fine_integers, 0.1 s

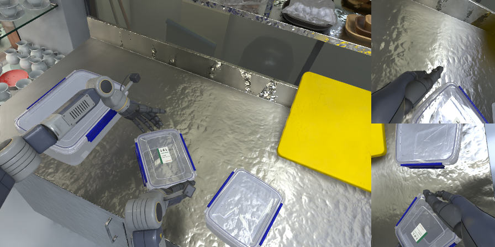R 552 -21 123, 85 46 -27, 4 -55 -83, 31, tips 69 88 86, 35 127 111, 4 141 114, -22 132 109, -46 113 94. L 701 111 98, -24 -81 -53, -81 -13 57, 11, tips 69 -88 87, 28 -103 122, 5 -124 124, -20 -117 119, -43 -99 102. Camera 172 -167 843, 62 20 -76, 40 -91 9
55236,-2051,12297,-19221,5331,-10862,3128,6872,8765,8646,3509,12714,11103,448,14072,11434,-2205,13220,10895,-4599,11251,9394,70055,11150,9812,18164,-11479,3166,1087,6879,-8780,8674,2797,-10285,12189,548,-12449,12384,-1955,-11685,11854,-4318,-9950,10248

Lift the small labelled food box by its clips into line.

55853,-2129,16750,-19208,4515,-10582,4584,6868,8733,8683,3409,14414,9503,548,15672,9734,-2305,14720,9495,-4899,12351,8194,70568,11026,14432,18511,-10809,3586,3697,6889,-8771,8678,3297,-13785,10289,549,-14949,10684,-2155,-13785,10454,-4718,-11450,9248
